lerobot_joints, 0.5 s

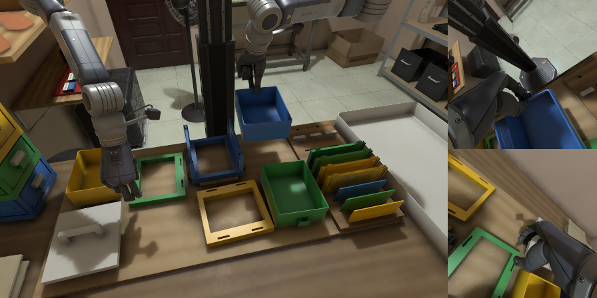R joints 52 88 -125 76 79 -33 37, 546 -330 107, -20 0 -98, 98 -1 -20, 34, tips 15 22 125, 24 71 125, 6 71 126, -10 40 66, -21 39 59. L joints 23 80 -93 102 99 -91 -100, 331 54 218, 29 -1 -96, 96 1 29, 0, tips 15 -38 124, 24 -51 125, 7 -53 124, -10 -42 57, -22 -41 52. Torso joints 704. Base. Camera 980 -164 627, -70 12 -70, 19 98 -2
{"right_j1.pos": 51.7, "right_j2.pos": 88.2, "right_j3.pos": -125.1, "right_j4.pos": 76.0, "right_j5.pos": 79.2, "right_j6.pos": -33.3, "right_j7.pos": 36.6, "right_grip.pos": 36, "right_thumb_x.pos": 14.6, "right_thumb_y.pos": 21.9, "right_thumb_z.pos": 124.8, "right_index_x.pos": 23.5, "right_index_y.pos": 71.3, "right_index_z.pos": 125.1, "right_middle_x.pos": 5.9, "right_middle_y.pos": 71.4, "right_middle_z.pos": 125.8, "right_ring_x.pos": -9.7, "right_ring_y.pos": 39.8, "right_ring_z.pos": 66.1, "right_little_x.pos": -21.2, "right_little_y.pos": 38.7, "right_little_z.pos": 59.1, "left_j1.pos": 22.6, "left_j2.pos": 79.8, "left_j3.pos": -93.3, "left_j4.pos": 102.4, "left_j5.pos": 99.2, "left_j6.pos": -91.4, "left_j7.pos": -99.6, "left_grip.pos": 0, "left_thumb_x.pos": 14.8, "left_thumb_y.pos": -38.2, "left_thumb_z.pos": 124.1, "left_index_x.pos": 24.2, "left_index_y.pos": -50.8, "left_index_z.pos": 125.4, "left_middle_x.pos": 7.2, "left_middle_y.pos": -52.6, "left_middle_z.pos": 124.5, "left_ring_x.pos": -9.8, "left_ring_y.pos": -41.5, "left_ring_z.pos": 56.7, "left_little_x.pos": -21.7, "left_little_y.pos": -40.9, "left_little_z.pos": 51.5, "t1.pos": 703.8, "forward.pos": 0.0, "left.pos": 0.0, "turn_left.pos": 0.0}

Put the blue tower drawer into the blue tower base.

{"right_j1.pos": 51.7, "right_j2.pos": 88.3, "right_j3.pos": -125.1, "right_j4.pos": 76.1, "right_j5.pos": 79.1, "right_j6.pos": -33.3, "right_j7.pos": 36.7, "right_grip.pos": 36, "right_thumb_x.pos": 14.7, "right_thumb_y.pos": 21.9, "right_thumb_z.pos": 124.8, "right_index_x.pos": 23.5, "right_index_y.pos": 71.5, "right_index_z.pos": 125.5, "right_middle_x.pos": 5.9, "right_middle_y.pos": 71.5, "right_middle_z.pos": 125.8, "right_ring_x.pos": -9.7, "right_ring_y.pos": 39.8, "right_ring_z.pos": 66.2, "right_little_x.pos": -21.0, "right_little_y.pos": 38.7, "right_little_z.pos": 59.1, "left_j1.pos": 3.2, "left_j2.pos": 80.1, "left_j3.pos": -88.8, "left_j4.pos": 93.4, "left_j5.pos": 99.9, "left_j6.pos": -87.1, "left_j7.pos": -90.8, "left_grip.pos": 0, "left_thumb_x.pos": 17.1, "left_thumb_y.pos": -60.1, "left_thumb_z.pos": 115.1, "left_index_x.pos": 20.9, "left_index_y.pos": -39.8, "left_index_z.pos": 120.6, "left_middle_x.pos": 5.5, "left_middle_y.pos": -45.2, "left_middle_z.pos": 120.9, "left_ring_x.pos": -9.8, "left_ring_y.pos": -42.8, "left_ring_z.pos": 55.6, "left_little_x.pos": -21.8, "left_little_y.pos": -42.1, "left_little_z.pos": 50.4, "t1.pos": 703.3, "forward.pos": 0.0, "left.pos": 0.1, "turn_left.pos": 0.0}
